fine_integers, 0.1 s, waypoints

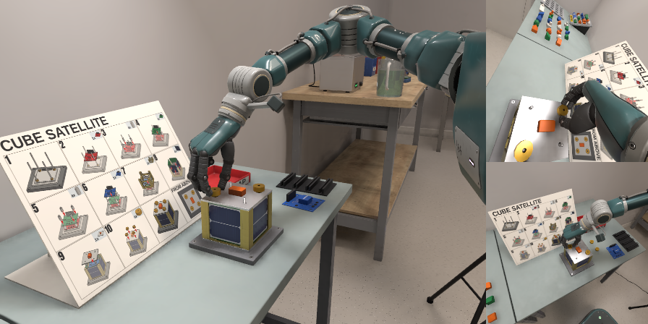R 527 -75 127, 0 0 -100, 58 81 0, 20, tips 14 30 124, 24 66 125, 6 65 124, -10 43 56, -22 42 51. Base. Camera 269 620 420, 26 -91 -31, -96 -27 -1
52723,-7522,12703,9606,29860,-13,2046,1365,3004,12413,2384,6627,12540,648,6472,12415,-1011,4274,5594,-2186,4151,5101,0,0,0

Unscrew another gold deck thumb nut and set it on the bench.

52491,-7433,12709,15276,27452,32,1932,1326,3048,12401,2297,6362,12455,649,6602,12442,-962,4153,5692,-2142,4137,5143,-54,36,-4
